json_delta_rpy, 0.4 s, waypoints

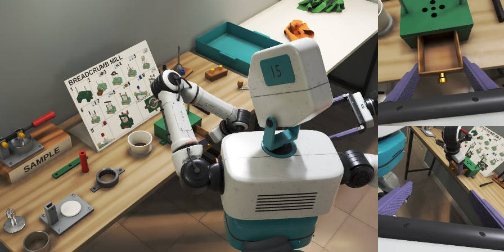R 344 -242 184, 3 91 -41, 97 7 23, 128. L 450 169 30, 46 44 -77, 70 -72 0, 90. Base. Camera -897 360 1231, 77 -8 -64, -8 -100 2

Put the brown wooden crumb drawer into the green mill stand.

{"right": {"position": {"x": -0.1, "y": 0.1, "z": 0.0}}, "left": {"position": {"x": 25.9, "y": 24.8, "z": 0.2}, "rotation": {"roll": 0.0, "pitch": 0.0, "yaw": 0.5}, "grip": 0.59}}
